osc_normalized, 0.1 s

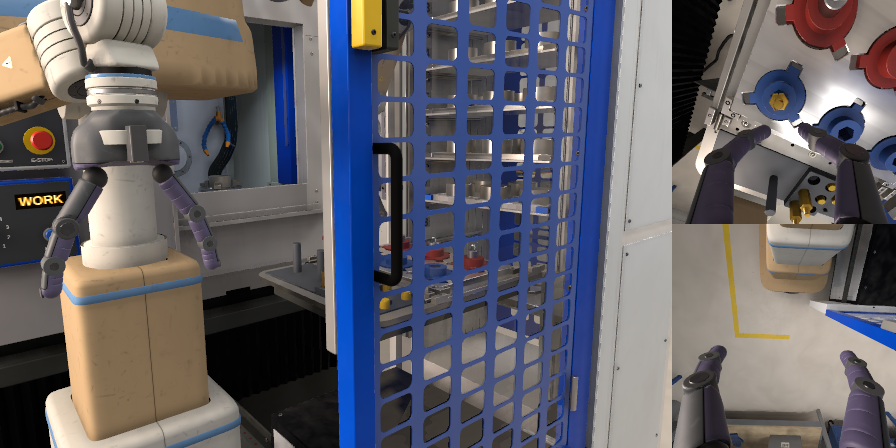R 340 -65 184, 0 0 -100, 0 100 0, 126, tips 0 -74 146, 0 74 147. L -77 546 82, 0 -1 -100, 87 50 -1, 30, tips 0 24 146, 0 -23 146. Base. Camera 833 -186 304, -80 58 -17, 59 81 -2

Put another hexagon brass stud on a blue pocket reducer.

[0.000, 0.000, 0.000, 0.000, 0.000, 0.000, -1.00, 0.000, 0.000, 0.000, 0.000, 0.000, 0.000, 0.089, -0.097, 0.024, 0.008, -0.009, 0.013, 0.52, 0.000, 0.000, 0.000, 0.000, 0.000, 0.000, 0.000, 0.000, 0.000]
